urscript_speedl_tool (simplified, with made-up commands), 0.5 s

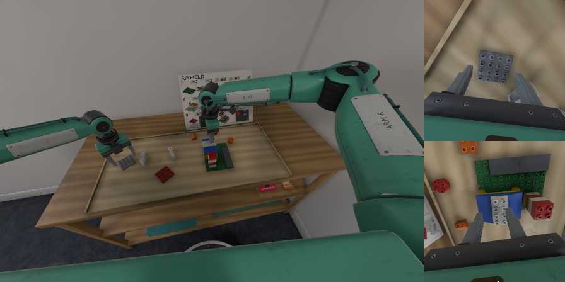R -8 464 467, -1 100 0, 26 0 -96, 41. L -403 527 390, 0 100 -1, 74 0 67, 77. Base. Camera 571, 0 73 69, 100 0 0

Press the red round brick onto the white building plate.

right: speedl(in_tool([0.081, -0.156, 0.024, -0.01, 0.02, -1.41]), a=5)
right: rq_move(149)
left: speedl(in_tool([0.000, 0.000, 0.000, 0.00, 0.00, 0.00]), a=5)
left: rq_move(77)
set_base([0.000, 0.000, 0.000])
